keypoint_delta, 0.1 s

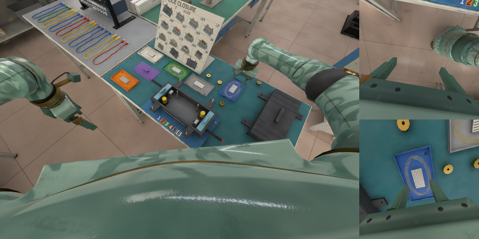R 333 551 477, -1 100 1, -79 -1 62, 54. L -363 415 193, 1 100 0, 72 -1 -69, 110. Base. Camera 615, 0 92 40, 100 0 0

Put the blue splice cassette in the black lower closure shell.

R500514499 L500500500 B500500500
